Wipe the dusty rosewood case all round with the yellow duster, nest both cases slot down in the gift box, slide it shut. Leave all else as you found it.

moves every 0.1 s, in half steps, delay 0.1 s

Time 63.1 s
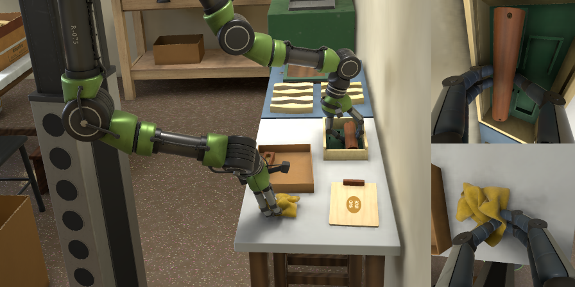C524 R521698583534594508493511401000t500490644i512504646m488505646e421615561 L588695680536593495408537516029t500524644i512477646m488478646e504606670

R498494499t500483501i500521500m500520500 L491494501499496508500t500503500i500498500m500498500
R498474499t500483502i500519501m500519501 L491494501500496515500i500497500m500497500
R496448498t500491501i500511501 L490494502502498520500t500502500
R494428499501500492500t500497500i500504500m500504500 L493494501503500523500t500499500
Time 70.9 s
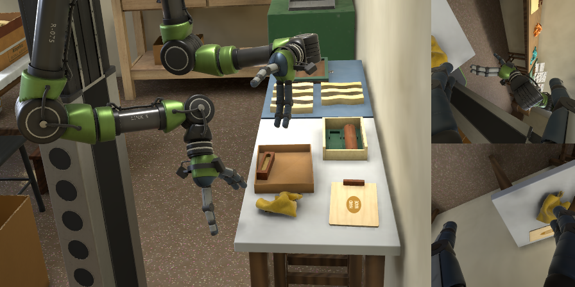C524 R492681562538593501538484591126t500415640i512584641m488584641e398610550 L519629588457553427466416459126t500585639i512416641m488416640e467616664

hold
hold
hold
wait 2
R499500502 L500500500
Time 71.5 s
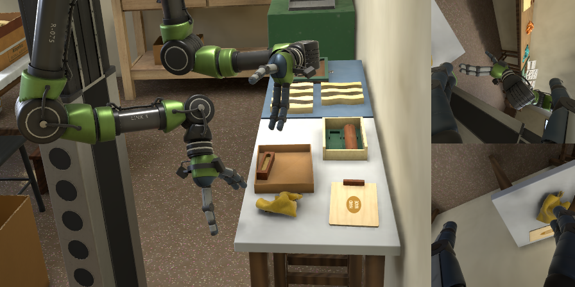C524 R492681562538593501538484591126t500415640i512584641m488584641e398610550 L518628587455550426468414461126t500585639i512416641m488416640e467616664

hold
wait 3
B500504501
B500512504
B500524508
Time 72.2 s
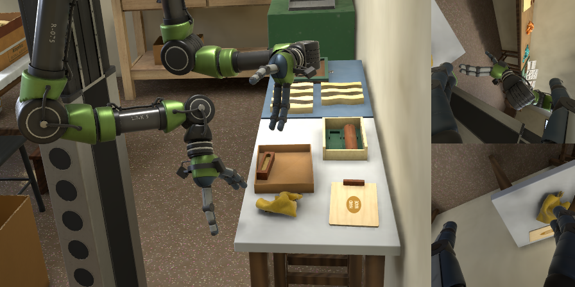C524 R493682563538593501538484591126t500415640i512584641m488584641e399610552 L519628587456550426468414460126t500585639i512416641m488416640e468616666

R501498507 B499535512
B499545515
B499553518
B499560520
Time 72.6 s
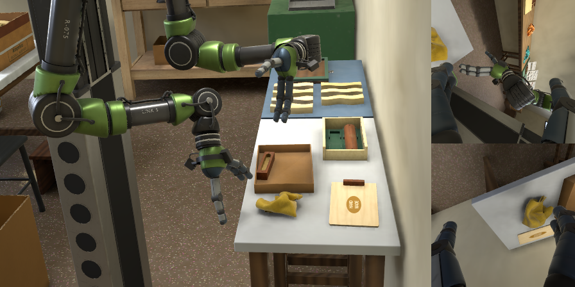C524 R500682581538593502535484592126t500415640i512584641m488584641e408611568 L525628606458550424470414459126t500585639i512416641m488416640e471616684

B498564521
B498565521
L497498501 B498565522
B498563521
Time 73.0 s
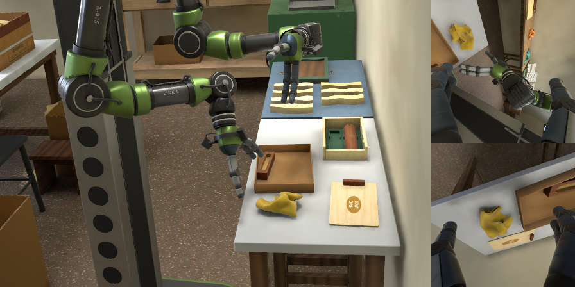C524 R509682611537593504529484594126t500415640i512584641m488584641e418610593 L533628638463550422472414458126t500585639i512416641m488416640e475616713

B498559520
B498553518
B499545515
L496500494500500500500 B500535511
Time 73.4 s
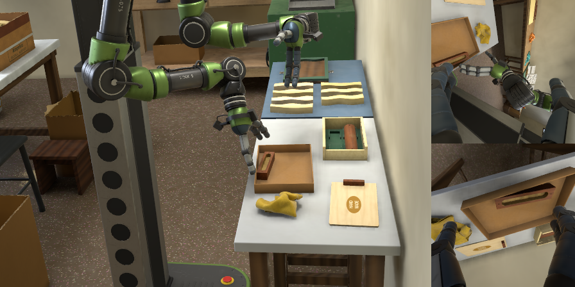C524 R517681639537593506524484596126t500415640i512584641m488584641e426610614 L539628668467550420475414456126t500585639i512416641m488416640e476616737

B500524508
B499512505
hold
hold
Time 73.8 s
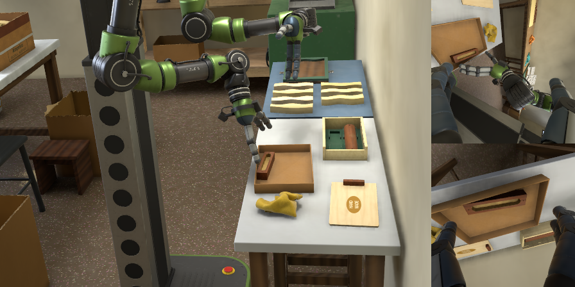C524 R519682649537593507522484596126t500415640i512584641m488584641e428610620 L540628678469550419476413456126t500585639i512416641m488416640e476616744

hold
hold
hold
hold
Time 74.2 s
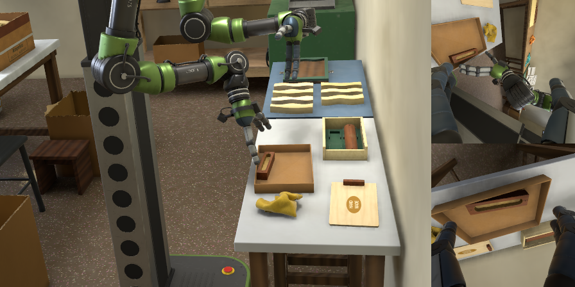C524 R518682648537593507522484596126t500415640i512584641m488584641e428610620 L540628676469550419476414456126t500585639i512416641m488416640e476616744

hold
hold
hold
R501512498498500514500
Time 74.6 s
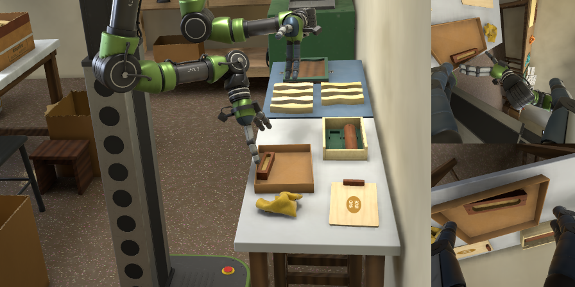C524 R519682649537593507522484596126t500415640i512584641m488584641e428610620 L540628677469550419476413456126t500585639i512416641m488416640e476616744

R507524499495500526500
R512532498495500537500
R512536497493500541500
R512536497493500543500
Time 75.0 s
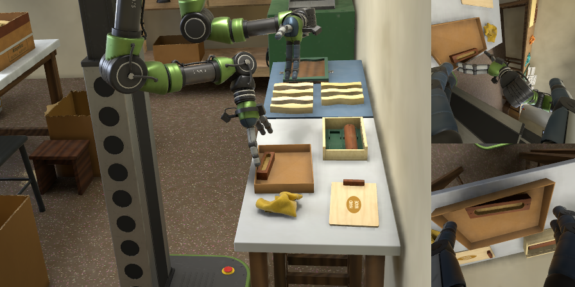C524 R520687648520598505524491597126t500415640i512584641m488584641e436613626 L540628677469550419476414456126t500585639i512416641m488416640e476616744

R512536498493500541500
R507534499494500530500
R503532499497500516500
R498530499
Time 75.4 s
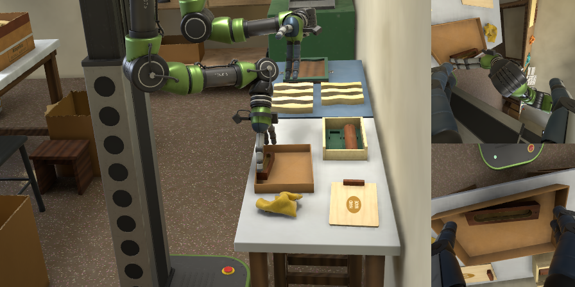C524 R521692648502600501525498597126t500415640i512584641m488584641e447615632 L540628677469550419476414456126t500585639i512416641m488416640e476616744

R498526499
R498518499500500500500
hold
hold
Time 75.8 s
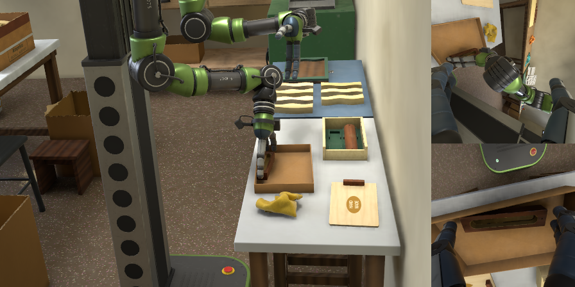C524 R521696647500600501525499597126t500415640i512584641m488584641e449615633 L540628677469550419476414456126t500585639i512416641m488416640e476616744

hold
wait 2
Rt500507504i500494503m500496503
hold
Rt500507504i500495503m500495503
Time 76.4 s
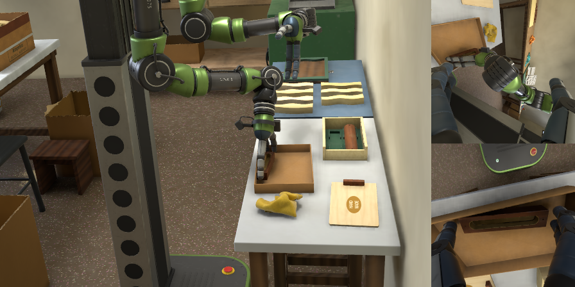C524 R521696647500600501525499597126t500417641i512582642m488583642e449615633 L540628677469550419476414456126t500585639i512416641m488416640e476616744

Rt500506503i500497502m500494503
Rt500505502i500497502m500494503
Rt500503501i500496503
Rt500499500i500495503m500501500
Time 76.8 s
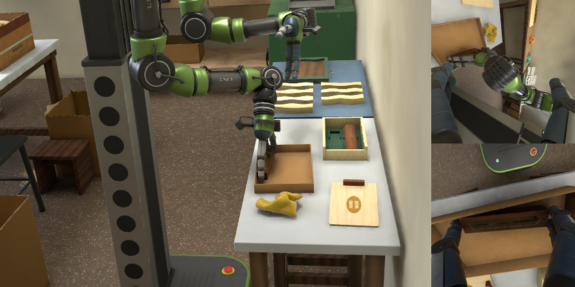C524 R521696648500600501525499597126t500423644i512577646m488578645e449615633 L540628677469550419476414456126t500585639i512416641m488416640e476616744

Rt500503502i500496502m500497502
Rt500509504i500494502m500493503
Rt500514505i500492503m500489504
R497486501
R497460501t500514505i500490504m500489504 L498498495
R504438502505500498500t500513504 L496498494
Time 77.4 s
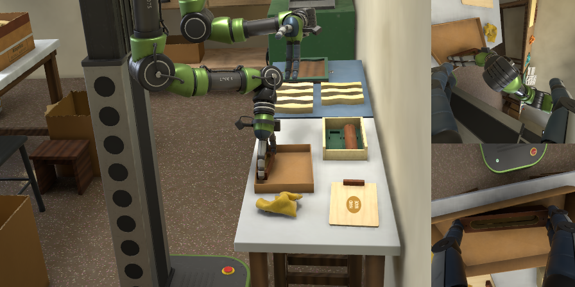C524 R521695648500600501525499597126t500426646i512577645m488576645e448615632 L540628677469550419476414456126t500585639i512416641m488416640e476616744

R515428506516500494500
R525434508526500490500
R534444512537500485500
R539454515542502483500
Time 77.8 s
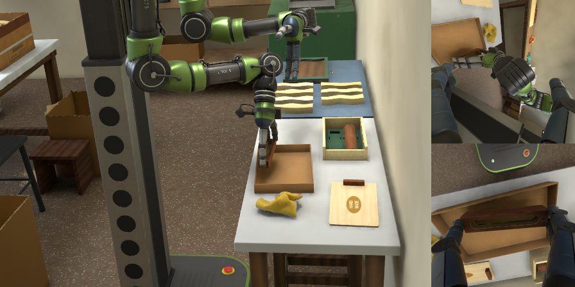C524 R524684649504599511525489596126t500426646i512577646m488576645e445615632 L540628676469550419476414456126t500585639i512416641m488416640e476616744

R541458516545502482500
R539460515545502482500
R538460514545500480500
R535460515545500480500
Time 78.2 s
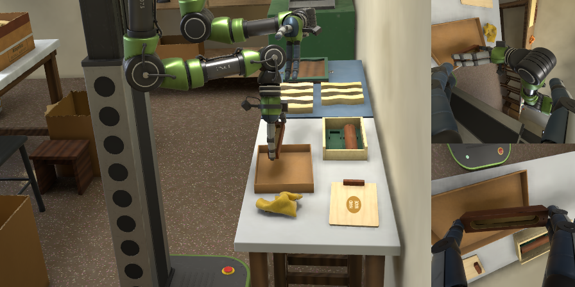C524 R531677652513592536523462589126t500426646i512577646m488576645e442615633 L540628676469550419476414456126t500585639i512416641m488416640e476616744

R531460513545500482500
R529460513545502482500
R528462512545502482500
R523462512545502482500
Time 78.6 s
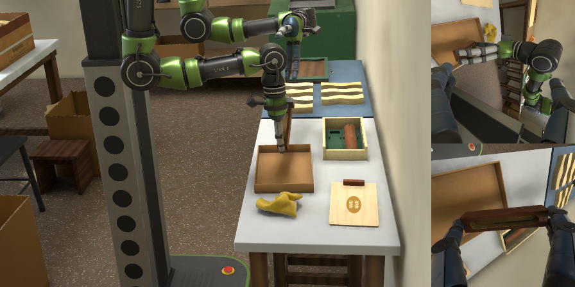C524 R537670655522578559518438576126t500426646i512577646m488576645e441615635 L540628676469550419476414456126t500585639i512416641m488416640e476616744

R520462513545502482500
R515462511545500482500
R513462510545500482500
R509462508545500482500
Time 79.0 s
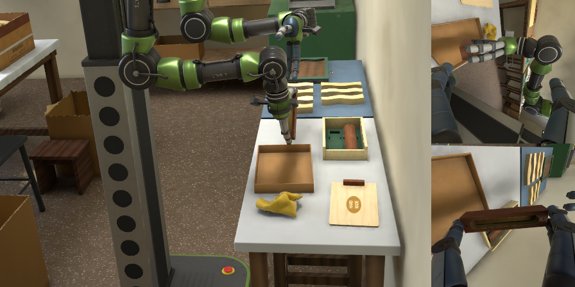C524 R541664658529557576512419557126t500426646i512577646m488576646e441615637 L540628676469550419476414456126t500585639i512416641m488416640e476616744

R505462509545502482500
R502462510545502482500
R499464508547500483500t500512504i500490503m500488504
R495464507547500483500
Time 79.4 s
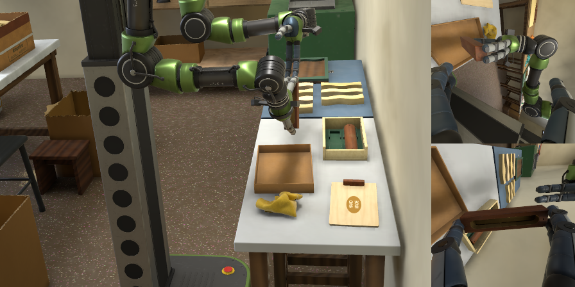C524 R542657660534533588503406533126t500426646i512577646m488576646e441615639 L540628676469550419476414456126t500585639i512416641m488416640e476616744

R493464506545500482500
R489464506545500482500
R486464507545500482500
R482464505547500483500
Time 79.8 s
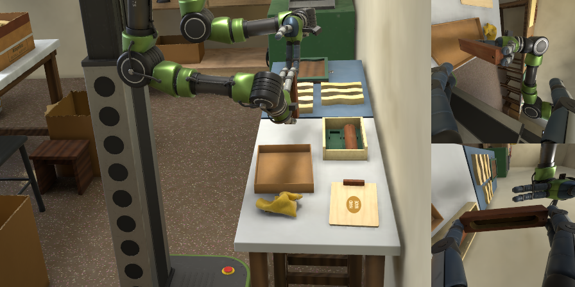C524 R541650661536505593494400507126t500425645i512576645m488576646e441614641 L540628676469550419476414456126t500585639i512416641m488416640e476616744

R481464505547500483500
R479464504547500483500
R478464506545500482500
R476462505545500482500
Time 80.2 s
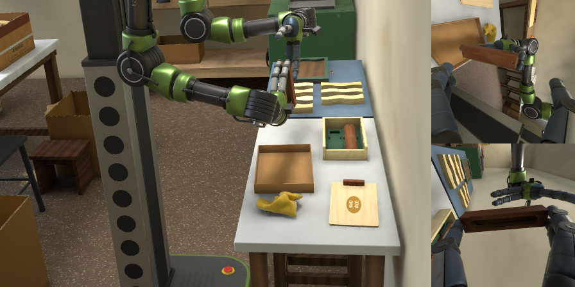C524 R538644661535476591485403481126t500425645i512576645m488576646e441614642 L540628676469550419476414456126t500585639i512416641m488416640e476616744

R476462505545500482500
R479470504537500485500
R486482503523500492500
hold
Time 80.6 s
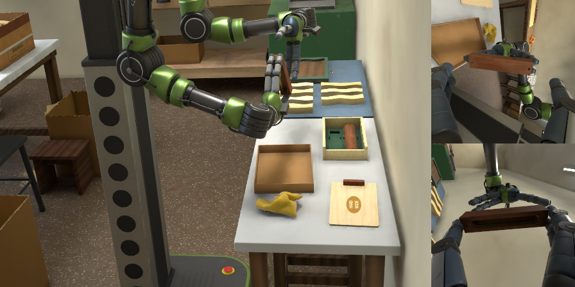C524 R535637662532452582476412458126t500425645i512576645m488576646e441614642 L540628676469550419476414456126t500585639i512416641m488416640e476616744

hold
hold
L490510483
L485520465
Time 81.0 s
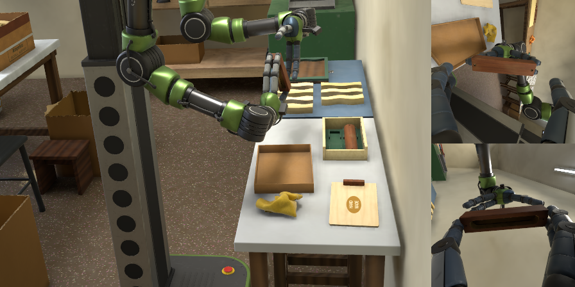C524 R534637662531450581476413456126t500425645i512576645m488576646e441614642 L539629675469550419476414456126t500585639i512416641m488416640e476616744

Ri500492503 L480526456501502498500
L482522462
L485518470
L487514475
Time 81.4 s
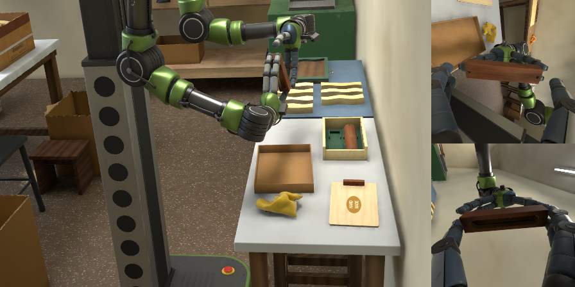C524 R534637662531450581476413456126t500425645i512576645m488576646e441614642 L537632669469550420475414456126t500585639i512416641m488416640e475616743

L491510485
hold
hold
hold
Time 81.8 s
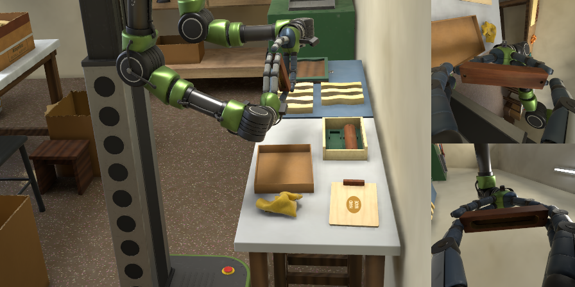C524 R534637662531450581476413456126t500425645i512576645m488576646e441614642 L536634667469550419475414456126t500585639i512416641m488416640e475616743

Lt500497502i500504502m500504502
Lt500496503i500505503m500505503
hold
Lt500496503m500503503
Lt500494503i500503502m500503502
Lt500494503i500504502m500505502
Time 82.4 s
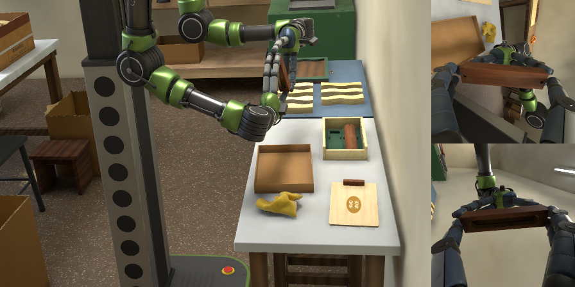C524 R534637662531450581476413456126t500425645i512576645m488576646e441614642 L536634667469550419475414456126t500581643i512421643m488420643e475616743

Lt500493502i500504502m500507503
Lt500499500i500504502m500505502
Lt500501500i500503502
hold
